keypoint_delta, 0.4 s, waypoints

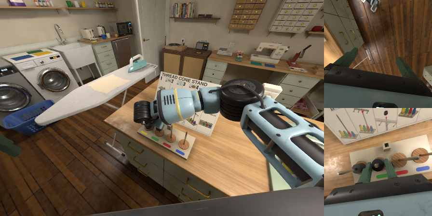R -16 465 379, 27 86 43, 86 -1 -52, 36. L -415 256 95, 0 100 0, -86 0 -51, 110. Base. Camera 567, 0 67 74, 100 0 0

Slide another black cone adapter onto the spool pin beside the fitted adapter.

R500539499485498512515498493 L500500500
